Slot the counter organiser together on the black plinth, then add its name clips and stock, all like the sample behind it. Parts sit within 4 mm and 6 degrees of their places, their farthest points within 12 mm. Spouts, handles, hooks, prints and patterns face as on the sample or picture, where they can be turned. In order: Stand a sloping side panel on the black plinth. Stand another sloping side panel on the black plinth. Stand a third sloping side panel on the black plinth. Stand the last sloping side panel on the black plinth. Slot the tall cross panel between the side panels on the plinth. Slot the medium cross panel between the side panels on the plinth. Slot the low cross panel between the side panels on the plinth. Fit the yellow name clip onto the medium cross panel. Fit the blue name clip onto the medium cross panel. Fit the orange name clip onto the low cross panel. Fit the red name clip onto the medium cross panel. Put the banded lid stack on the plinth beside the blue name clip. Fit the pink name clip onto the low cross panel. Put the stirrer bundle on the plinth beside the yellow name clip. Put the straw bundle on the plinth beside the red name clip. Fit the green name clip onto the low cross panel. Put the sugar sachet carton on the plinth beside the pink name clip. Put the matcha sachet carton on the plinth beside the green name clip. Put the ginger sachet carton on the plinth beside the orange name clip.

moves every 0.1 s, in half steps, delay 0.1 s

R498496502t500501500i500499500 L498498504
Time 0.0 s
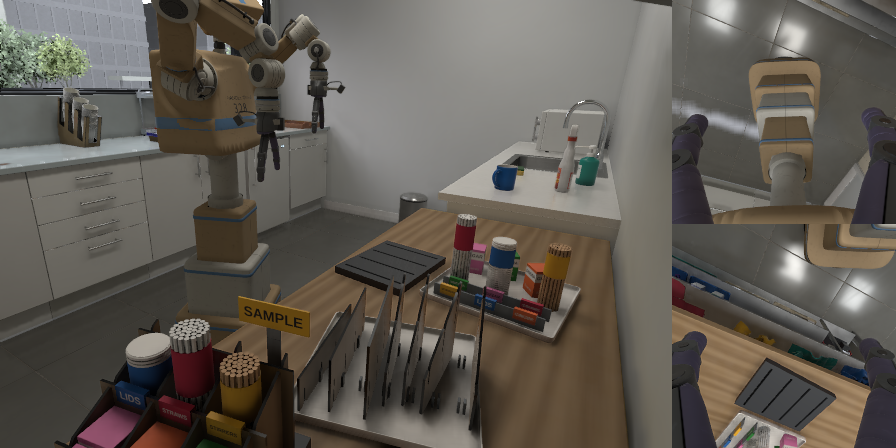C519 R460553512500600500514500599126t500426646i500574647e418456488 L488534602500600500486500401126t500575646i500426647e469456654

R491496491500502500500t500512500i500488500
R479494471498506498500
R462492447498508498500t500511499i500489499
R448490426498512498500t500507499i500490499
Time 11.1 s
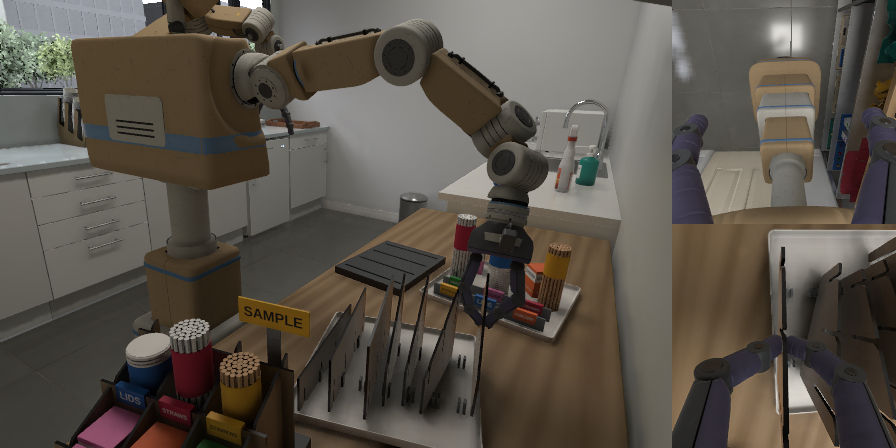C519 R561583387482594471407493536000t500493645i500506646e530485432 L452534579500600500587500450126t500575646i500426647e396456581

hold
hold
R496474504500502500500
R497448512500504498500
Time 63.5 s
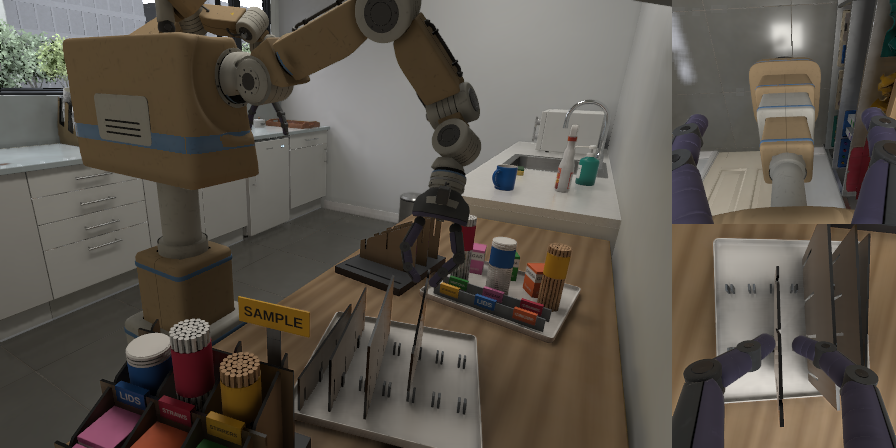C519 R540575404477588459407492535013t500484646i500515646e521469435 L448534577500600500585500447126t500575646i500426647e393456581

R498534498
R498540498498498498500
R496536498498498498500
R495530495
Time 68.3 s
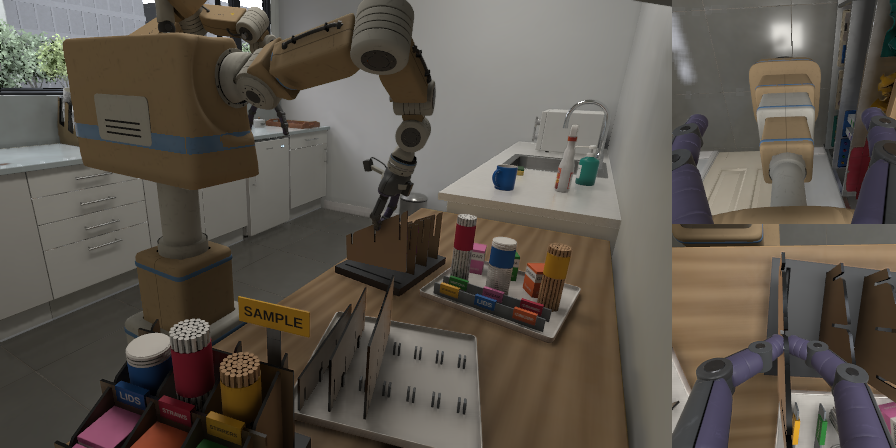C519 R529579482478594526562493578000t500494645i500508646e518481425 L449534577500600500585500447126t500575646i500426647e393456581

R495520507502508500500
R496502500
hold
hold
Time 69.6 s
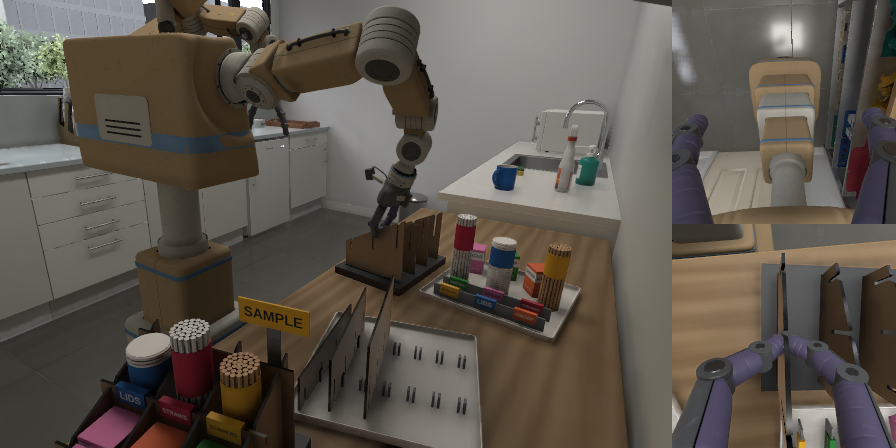C519 R529584483475593529565494576000t500494645i500508646e520485426 L449534577500600500585500447126t500575646i500426647e393456581

R496508500
R496510500500502498500
R498512498
R498518498
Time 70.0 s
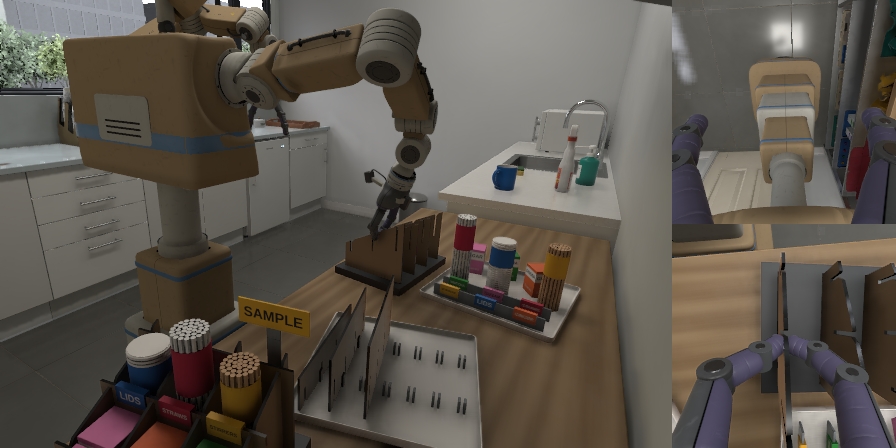C519 R529586483476593529565493576000t500494645i500508646e521486427 L449534577500600500585500447126t500575646i500426647e393456580

R498524498
R496526502
R496522500
R494522497
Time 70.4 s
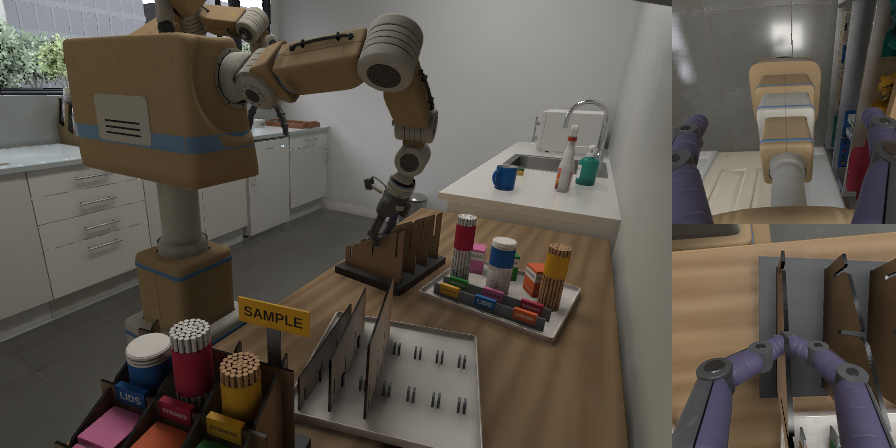C519 R529590484476593530565493575000t500495644i500508645e522488428 L448534577500600500585500447126t500575646i500426647e393456580

hold
R496510498
R496500498
R496498500
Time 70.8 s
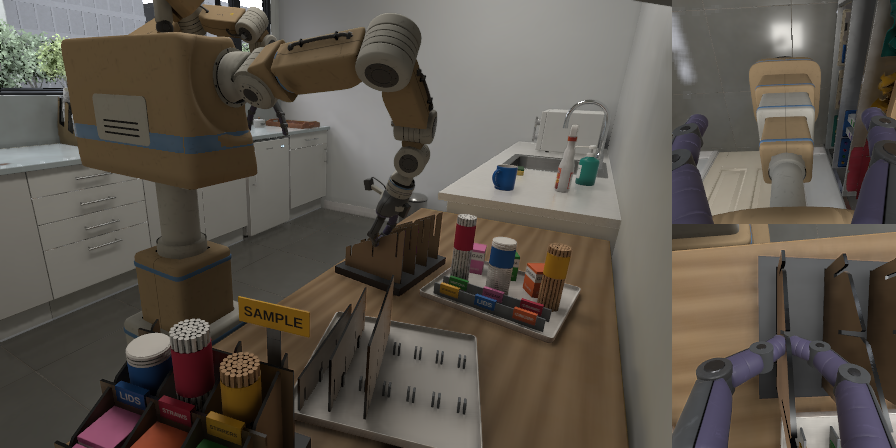C519 R529590483477593530565492575000t500496644i500509645e522488428 L448534577500600500585500447126t500575646i500426647e394456580

hold
R494500497
hold
Rt500521488i500467480
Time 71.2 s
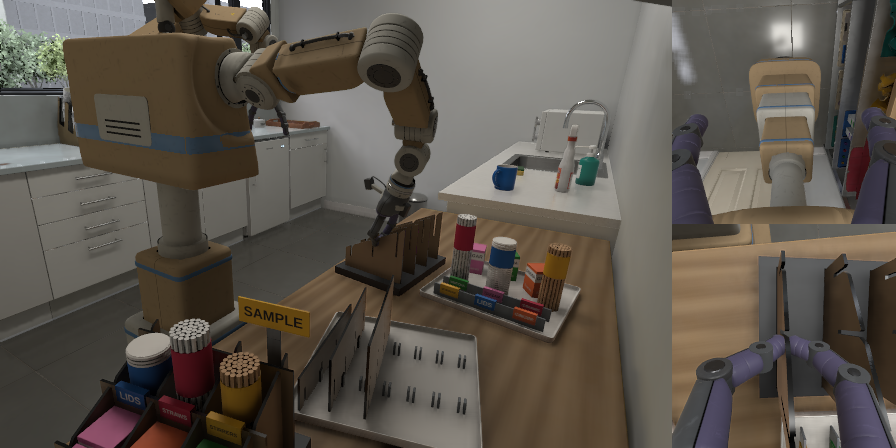C519 R529590483476593529565493575000t500495644i500508645e522487428 L449534577500600500585500447126t500575646i500426647e393456580

Rt500507497i500488495
Rt500499500i500501500
Rt500497500i500503500
Rt500495500i500504500
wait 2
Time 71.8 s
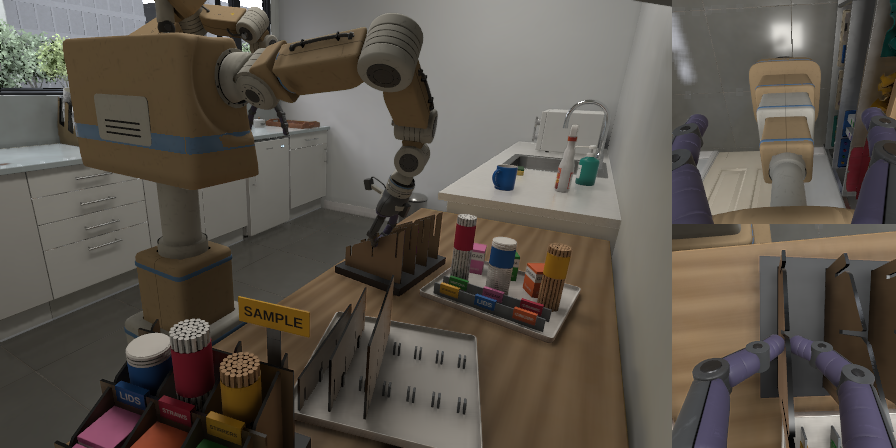C519 R529590483476593529565493575003t500492645i500512646e522487428 L449534577500600500585500447126t500575646i500426647e393456580

Rt500497500
Rt500496501
Ri500501501
R498496500t500497501
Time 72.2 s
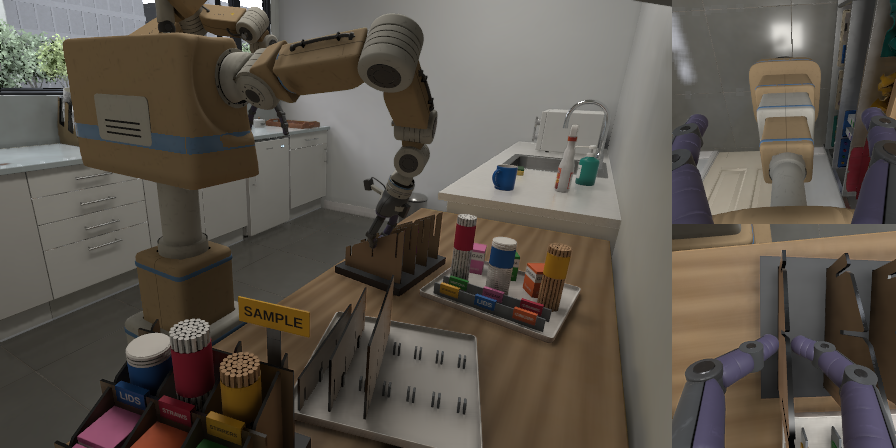C519 R529590483476593529565493575010t500487645i500514646e522488428 L449534577500600500585500447126t500575646i500426647e393456580

Ri500501501
R498492500i500501500
R496474500
R496454498500498500500
R495438491500494498500
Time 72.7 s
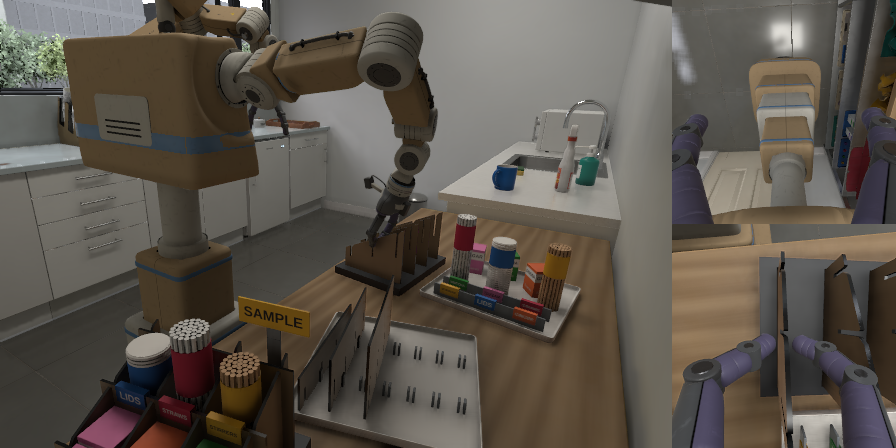C519 R529588483477593529565493575014t500485646i500515647e521486427 L449534577500600500585500447126t500575646i500426647e393456580

R494434479500486496500
R494450451503470488500
R493472425506452483500
R491484408504442480500
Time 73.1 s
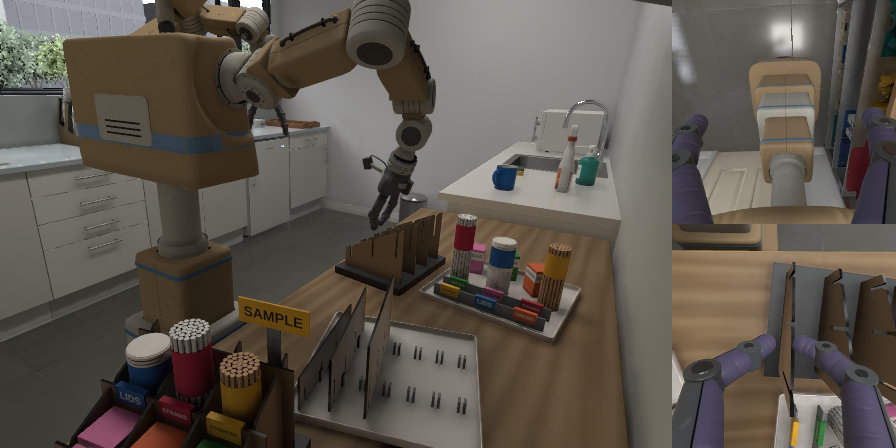C519 R529576478478594527555489583014t500485646i500515647e515478423 L449534577500600500585500447126t500575646i500426647e393456580

R489492400505436478500e458462481
R490496398504434480500
R490494398502432480500
R490494398502432480500
